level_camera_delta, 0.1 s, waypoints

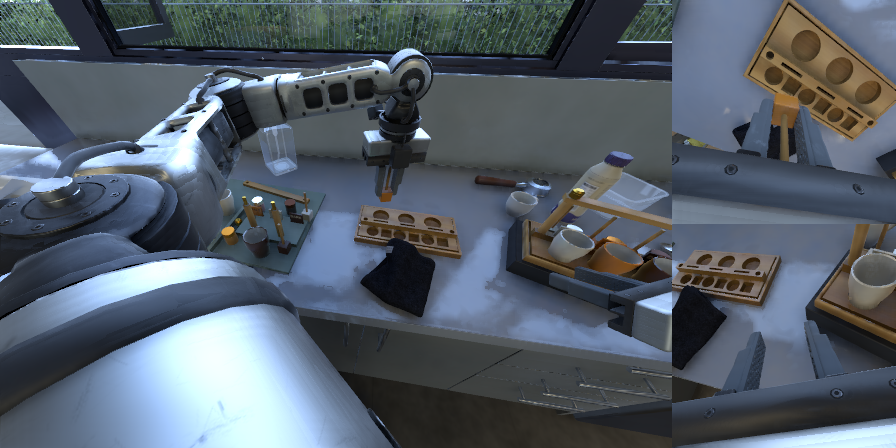R 377 313 191, -19 58 80, 97 0 23, 41. L 109 290 397, 0 100 1, 99 -1 14, 23. Base. Head 48 45. Camera 437, 0 71 71, 100 0 0

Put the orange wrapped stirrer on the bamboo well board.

R500500500500500500500 L570530480501532499488 B500500500 E498499
